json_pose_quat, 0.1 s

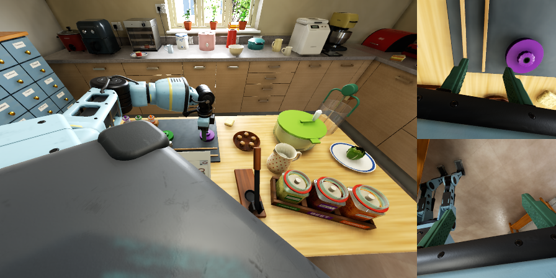R 285 -460 351, -23 0 -97, 0 -100 0, 110. L 473 408 128, 0 -1 -100, 82 57 -1, 58. Base. Head 42 46. Camera 104 54 620, 52 46 -72, 67 -74 0
{"right": {"position": [0.285, -0.460, 0.351], "rotation": [0.001, 0.993, 0.001, -0.115], "gripper": 0.110}, "left": {"position": [0.473, 0.408, 0.128], "rotation": [0.001, -0.464, -0.886, 0.004], "gripper": 0.058}, "base": [0.000, 0.000, 0.000], "head": [0.732, 0.804]}

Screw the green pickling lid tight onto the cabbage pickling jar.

{"left": {"position": [0.453, 0.456, 0.119], "rotation": [0.001, -0.403, -0.915, 0.003]}, "head": [0.731, 0.804]}
